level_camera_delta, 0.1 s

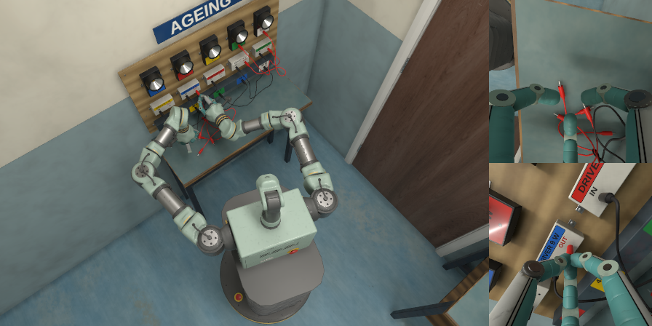R -244 1280 996, -60 0 80, 0 100 0, 0, tips 0 -6 147, 6 3 146, -5 3 147. L -315 1398 808, 0 100 0, -97 0 24, 30, tips 0 23 133, 20 -11 133, -20 -12 133. Base. Camera 2298, -3 89 45, 100 3 0

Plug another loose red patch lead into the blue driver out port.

R492499513500500500528t500523485i474485479m528484477 L500501501500500500500t500500500i500499500m500500500 B500500500
